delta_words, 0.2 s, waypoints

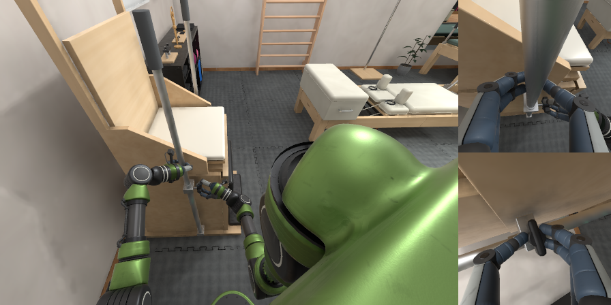R -151 803 545, -84 37 40, 30 92 -24, 16, tips 0 -18 144, 12 15 146, -12 16 143. L -207 619 542, 9 58 81, 99 0 -11, 18, tips 0 18 145, 12 -15 146, -12 -19 146. Camera 1484, 0 71 71, 100 0 0

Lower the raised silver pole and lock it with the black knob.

R near 1 tipnear 1 cw 1 tipright 1 close 15t500522491i500477487m500475488 L left 1 down 7 near 2 tipnear 1 close 14t500470485i500525488m500526489
